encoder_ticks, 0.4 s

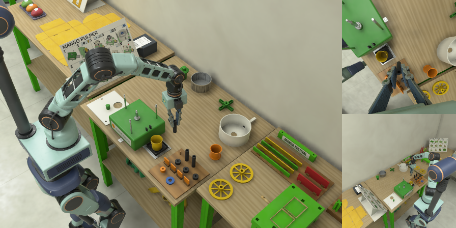R joints 54 34 38 101 -26 53 -79, 477 -215 979, 1 -1 -100, 96 -27 1, 16. Torso joints 384. Base. Camera -288 -1111 2264, 44 53 -72, 77 -64 0
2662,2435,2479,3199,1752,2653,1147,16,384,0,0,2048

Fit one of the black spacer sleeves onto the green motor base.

2594,2347,2543,3219,1807,2721,1245,0,382,0,0,2048
